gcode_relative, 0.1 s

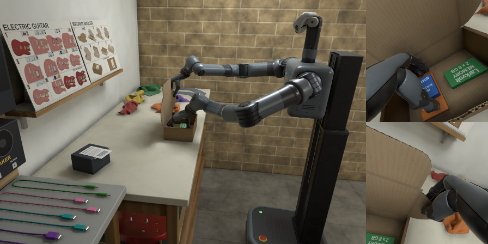R 750 -104 1022, 2 20 -98, 99 -16 -1, 0, tips 17 39 123, 24 52 124, 6 53 123, -13 53 120. L 667 65 877, 2 -18 -98, -100 -6 -1, 74, tips 17 -1 123, 28 -92 125, 6 -92 125, -17 -92 121. Base. Camera 364 1425 1465, 19 -91 -37, -98 -21 2

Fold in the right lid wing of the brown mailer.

T1 G91 G1 X-2.0 Y0.6 Z0.3 A0.1 B-0.1 C-4.0 S0.4
T2 G91 G1 X0.0 Y0.0 Z0.0 A0.0 B0.0 C0.0 S73.4
